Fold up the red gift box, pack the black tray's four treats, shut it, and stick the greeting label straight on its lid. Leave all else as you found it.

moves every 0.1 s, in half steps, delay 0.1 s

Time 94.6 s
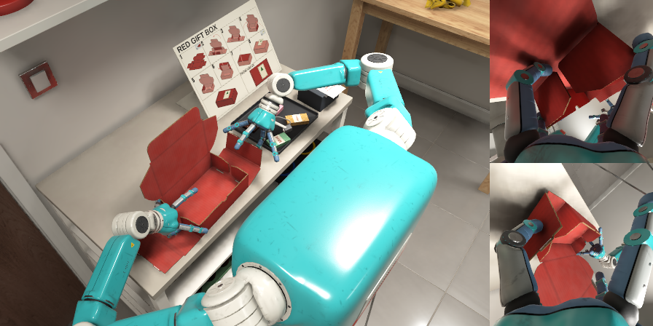C550 R497726452456569443458428445119t500440622i598500607m500573623r402500606e591686495 L449744405544569557421499561126t500593610i545500623m500419620r416500617e420705303

R476502468502500499500t500494502
R505504506502500499500t500497503
R536508546505500496500t500503504e537480500
R542524556506500495500t500509504
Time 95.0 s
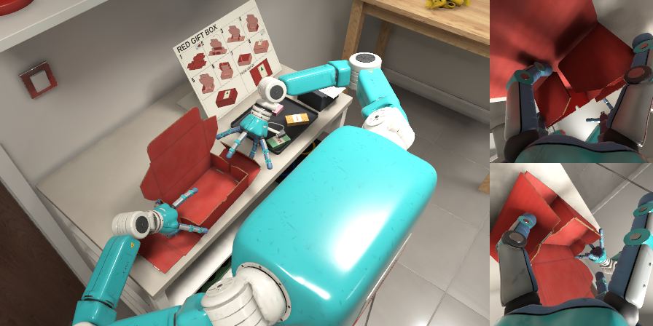C550 R493726447458573446456431442126t500430623i598500607m500573623r402500606e585687495 L449744405544569557421499561126t500593610i545500623m500419620r416500617e420705303

R532542544506500495500t500512502
R514552520t500501498
R502550499t500490494
R496528493t500495496
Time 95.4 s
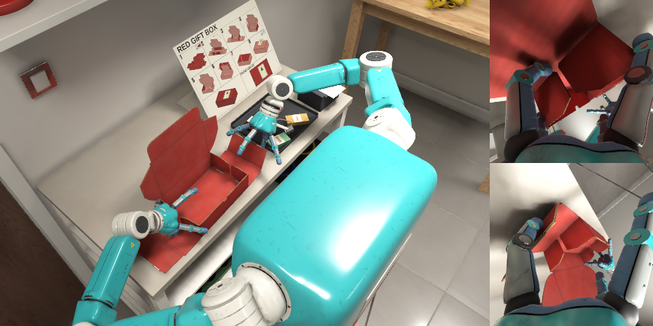C550 R500734456460576449454435440120t500439626i598500607m500573623r402500606e592686495 L449744405544569557421499561126t500593610i545500623m500419620r416500617e420705303

R497508497t500500499
hold
Rt500502501
R499498498t500501501
